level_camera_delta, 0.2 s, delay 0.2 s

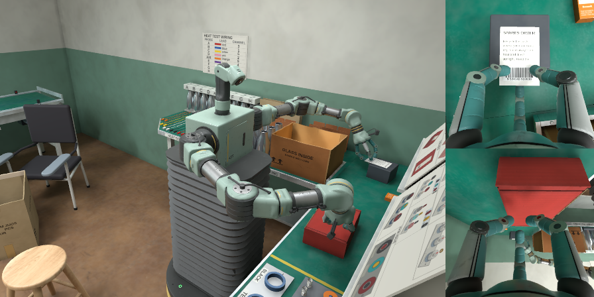R 423 672 873, 34 79 51, -51 -30 81, 24, tips 0 -20 146, 17 10 146, -17 10 147. L 799 714 1475, 41 81 -42, -33 -30 -90, 39, tips 0 28 146, 23 -14 146, -23 -14 146. Base. Camera 801, 1 41 91, 100 -1 0

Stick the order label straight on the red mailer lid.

R500500500500500500501t500499500i500500500m500500500 L500500500500500500492t500494501i498502500m504503500 B500500500
